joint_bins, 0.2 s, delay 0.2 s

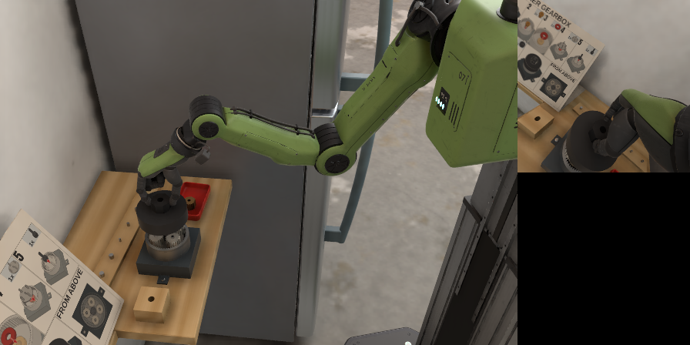R joints 27 4 94 -82 12, 623 -187 180, 4 6 -100, 98 -19 3, 20, tips 15 23 124, 15 71 125, 6 45 63, -11 43 56. Torso joints 847. Camera 570 655 951, -14 -75 -65, -98 19 -1

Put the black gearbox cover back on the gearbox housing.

126 128 126 131 128 13 128 128 128 128 128 128 128 128 128 128 128 128 128
